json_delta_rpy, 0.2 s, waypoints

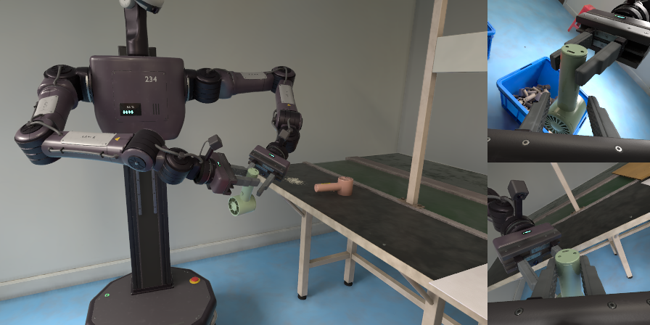R 480 261 160, -18 95 -26, 91 6 -40, 28. L 446 271 126, 49 -72 -49, -62 -68 39, 49. Camera 1248 -7 406, -92 29 -25, 30 95 1

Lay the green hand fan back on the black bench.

{"right": {"position": {"x": -0.2, "y": -0.3, "z": -0.1}, "rotation": {"roll": 0.3, "pitch": 0.2, "yaw": 0.3}, "grip": 0.00}, "left": {"position": {"x": 8.5, "y": -14.2, "z": -9.5}, "rotation": {"roll": 0.0, "pitch": -0.1, "yaw": -0.3}}}
